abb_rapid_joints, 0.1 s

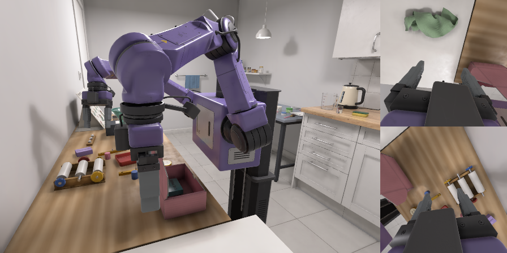R joints 125 26 73 82 -25 -93 7, 539 -37 235, 7 29 -95, 95 -30 -2, 65. L joints 164 -14 -43 106 47 -87 -22, 399 430 240, 0 0 -100, 0 -100 0, 94. Torso joints 675. Base. Camera 420 765 447, -28 -92 -28, -96 29 1
T_ROB_R: MoveAbsJ [124.5,25.6,72.7,81.8,-24.5,-92.7,7.1], vmax, fine, tool0;
T_ROB_R: g_MoveTo 65.3;
T_ROB_L: MoveAbsJ [164.2,-13.8,-43.1,105.7,47.0,-86.7,-22.1], vmax, fine, tool0;
T_ROB_L: g_MoveTo 94.0;
Set_torso [675.5];
Set_base [0.0,0.0,0.0];

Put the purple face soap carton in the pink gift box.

T_ROB_R: MoveAbsJ [124.9,32.9,67.7,84.7,-28.9,-90.9,11.1], vmax, fine, tool0;
T_ROB_R: g_MoveTo 66.6;
Set_base [0.1,0.0,0.0];
